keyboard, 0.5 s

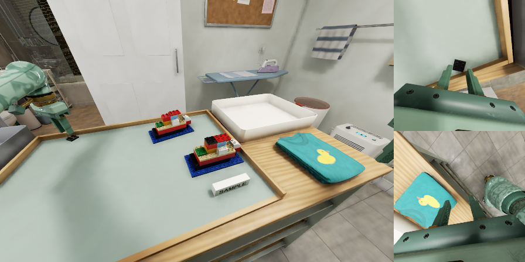R 442 231 192, 1 100 0, -19 0 -98, 42. L -542 308 447, 0 100 0, -96 0 29, 34. Base. Head 20 35. Camera 368, 0 57 82, 100 0 0

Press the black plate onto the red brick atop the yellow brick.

L> d1 f10 w1 x2
